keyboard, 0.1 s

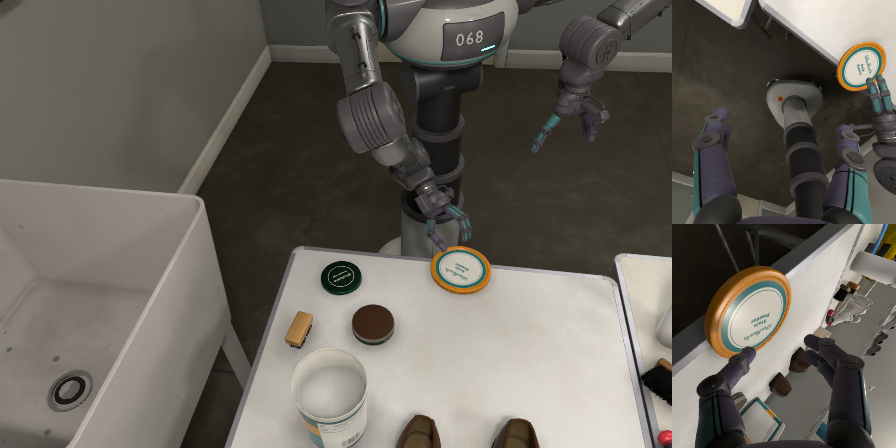R 161 706 643, 43 56 -71, 69 -71 -15, 40, tips 0 -29 97, 8 22 97, -8 22 97. L 335 546 708, 0 100 0, -96 0 -27, 83, tips 0 50 96, 8 -49 97, -8 -49 97. Camera 766, -6 71 70, 100 8 0

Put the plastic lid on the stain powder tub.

R> a3 f2 w8 k1 e2 l5 x11 thumb 0 2 0 index 0 -1 0 middle 0 -1 0
